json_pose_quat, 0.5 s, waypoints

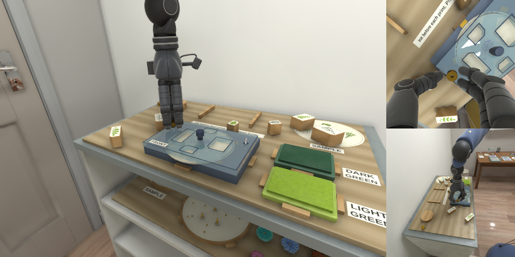R 678 -228 74, -1 0 -100, -71 -70 0, 32, tips 0 -28 176, 15 26 178, -15 27 178. Camera 321 -587 276, 70 57 -43, 61 -79 -5
{"arm": {"position": [0.678, -0.228, 0.074], "rotation": [0.001, 0.923, -0.385, -0.003], "gripper": 0.032, "thumb": [0.000, -0.028, 0.176], "index": [0.015, 0.026, 0.178], "middle": [-0.015, 0.027, 0.178]}}

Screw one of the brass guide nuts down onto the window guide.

{"arm": {"position": [0.675, -0.228, 0.074], "rotation": [0.000, 0.995, 0.096, -0.003]}}
